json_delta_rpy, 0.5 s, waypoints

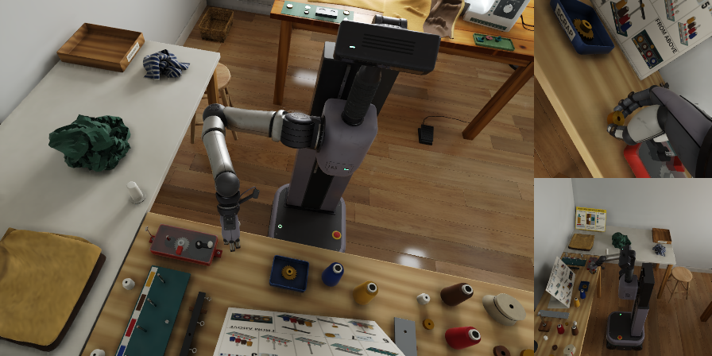R 398 -303 800, 0 0 -100, 97 23 0, 17, tips 13 25 104, 20 55 105, 6 54 105, -8 34 50. Base. Camera 761 -202 1728, -55 -3 -83, -14 99 6

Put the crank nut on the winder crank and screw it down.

{"arm": {"position": {"x": 18.6, "y": -54.2, "z": 80.5}, "rotation": {"roll": 0.1, "pitch": 0.0, "yaw": 16.4}, "grip": 0.03, "thumb": {"thumb_x": 0.9, "thumb_y": 12.0, "thumb_z": -3.4}, "index": {"index_x": -1.1, "index_y": -6.0, "index_z": -1.6}, "middle": {"middle_x": -0.2, "middle_y": -5.6, "middle_z": -1.9}, "ring": {"ring_x": 0.0, "ring_y": 0.5, "ring_z": -2.3}}, "base": {"forward": -0.1, "left": -0.2, "turn_left": 0.0}}
